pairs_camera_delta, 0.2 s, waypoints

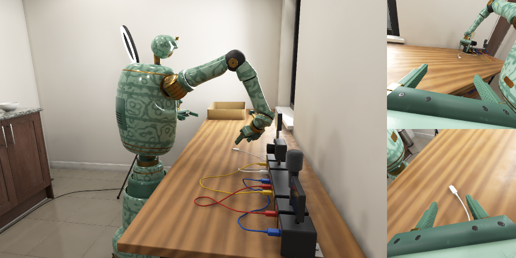R 256 61 1373, -33 55 76, 87 -13 48, 68. L -20 -86 1827, 68 23 -70, -73 18 -65, 110. Base. Camera 468, -3 -97 -24

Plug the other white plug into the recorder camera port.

R: position x=+1 y=-2 z=+20 rotation rx=+0.3 ry=-8.6 rz=-2.4 | L: position x=+0 y=+0 z=+0 rotation rx=-0.1 ry=+0.0 rz=+0.0
